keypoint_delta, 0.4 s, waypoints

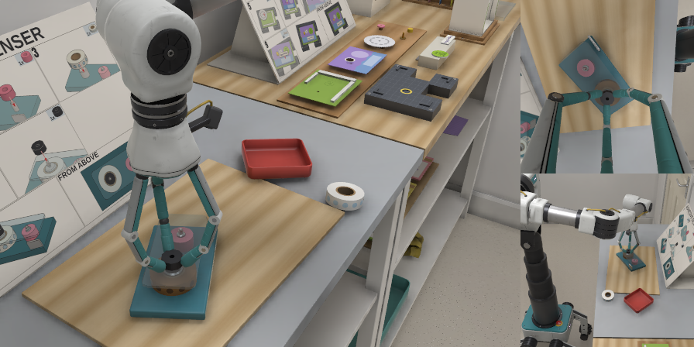R -104 529 592, 0 100 0, 34 0 -94, 23, tips 0 -17 199, 15 10 199, -17 9 199. Camera 592, 1 56 83, 100 -2 0

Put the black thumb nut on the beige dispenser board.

R500499500488500463513501537t500507498i490492496m512495497
